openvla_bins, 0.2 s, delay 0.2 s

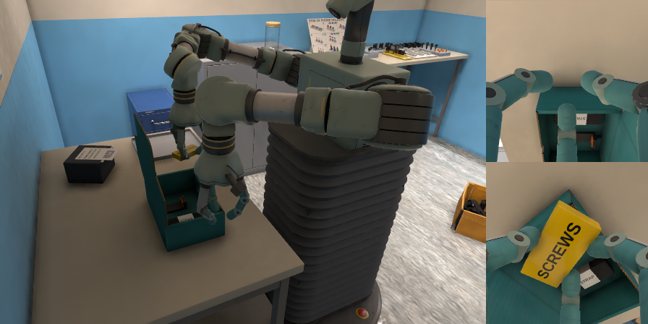R -153 -32 960, -2 86 50, 73 35 -58, 40, tips 0 -34 147, 19 16 144, -20 16 144. L -49 103 696, -3 87 50, -57 40 -72, 29, tips 0 23 146, 19 -12 146, -20 -11 146. Base. Camera 602, 3 -87 -50

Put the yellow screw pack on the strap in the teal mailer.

132 158 101 127 143 137 46 128 128 128 128 128 128 128 128 128 128 128 128 128 128 128 53 128 128 128 128 128 128 128 128 128 128 128 128
